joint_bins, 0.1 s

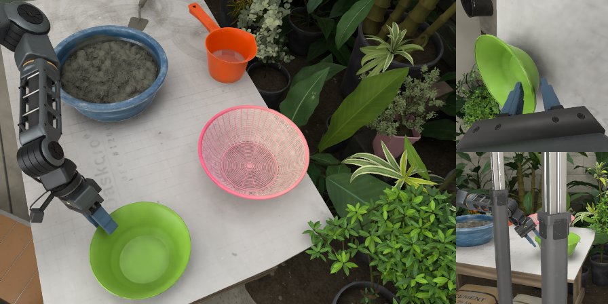R joints 18 60 112 119 -26 -62 -141, 327 -507 684, -11 -58 -80, 15 79 -59, 36. Torso joints 239. Camera 79 -831 1558, 54 13 -83, 37 -92 10

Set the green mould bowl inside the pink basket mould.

128 128 128 128 128 128 128 1 128
